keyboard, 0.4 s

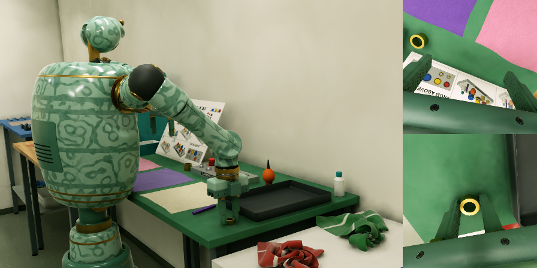R 54 470 1263, 0 100 0, 88 0 47, 30. L -185 332 1975, 1 100 0, -69 1 72, 110. Base. Camera 1336, -1 17 98, 100 5 0

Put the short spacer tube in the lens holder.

R> a1 x4
